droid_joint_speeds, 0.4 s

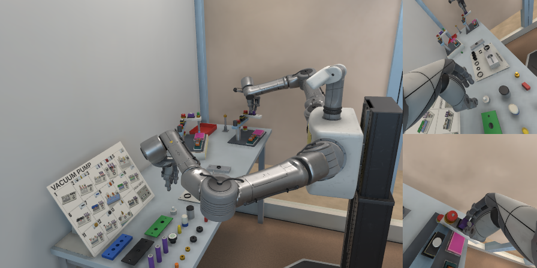R joints 68 103 -80 99 69 -92 117, 481 -744 951, -1 -2 -100, -23 -97 2, 14, tips 16 36 134, 26 66 135, 8 66 135, -11 47 60. L joints 68 64 -51 99 112 -71 -37, 644 217 932, 0 0 -100, -11 99 0, 37, tips 14 -24 134, 26 -77 135, 7 -78 135, -11 -43 71. Torso joints 598. Base. Camera 145 1240 1583, 31 -88 -36, -95 -31 -5

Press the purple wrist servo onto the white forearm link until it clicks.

[-0.04, -0.02, -0.02, 0.00, -0.01, 0.05, 0.03, 1.00, 0.001, -0.002, 0.003, 0.000, 0.000, 0.000, 0.000, 0.000, 0.000, 0.000, 0.000, 0.000, 0.00, -0.01, 0.00, -0.01, 0.00, 0.00, 0.00, 0.64, 0.000, 0.000, 0.000, 0.000, 0.000, 0.000, 0.000, 0.000, 0.000, 0.000, 0.000, 0.000, 0.000, 0.000, 0.000, 0.000]
